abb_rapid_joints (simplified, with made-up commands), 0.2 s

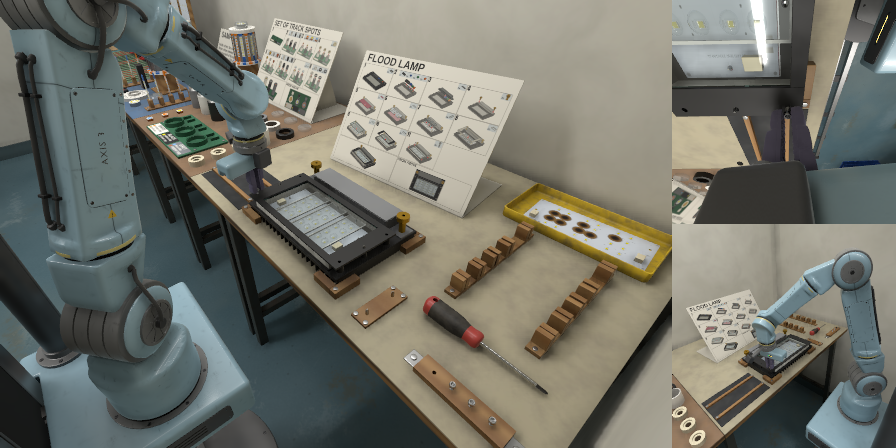R joints -40 12 -12 121 -11 55 89, 394 187 72, 0 0 -100, -98 -20 0, 8. Torso joints 336. Base. Camera 99 -479 499, 48 63 -61, 78 -63 -3
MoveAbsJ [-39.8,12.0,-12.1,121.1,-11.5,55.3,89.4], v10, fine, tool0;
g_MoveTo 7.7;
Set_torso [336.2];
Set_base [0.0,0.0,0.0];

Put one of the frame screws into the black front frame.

MoveAbsJ [-39.8,12.3,-12.1,121.4,-11.2,54.6,89.5], v20, fine, tool0;
g_MoveTo 0.4;
Set_base [0.0,-0.1,0.0];
